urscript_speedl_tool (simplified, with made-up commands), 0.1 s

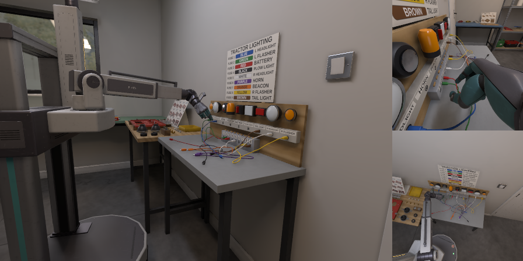R 103 138 1309, 59 80 9, 15 0 -99, 7, tips 14 28 121, 15 67 123, 7 32 77, -8 29 72, -17 30 63. Base. Camera 1074, 0 17 99, 100 -2 0

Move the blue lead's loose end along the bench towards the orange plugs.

speedl(in_tool([-0.027, 0.234, 0.021, -0.39, -0.10, 0.53]), a=5)
rq_move(230)
set_thumb([0.000, 0.000, 0.000])
set_index([0.000, 0.000, 0.000])
set_middle([0.000, 0.000, 0.000])
set_ring([0.002, 0.003, 0.010])
set_little([-0.004, 0.009, 0.010])
set_base([0.000, 0.000, 0.00])
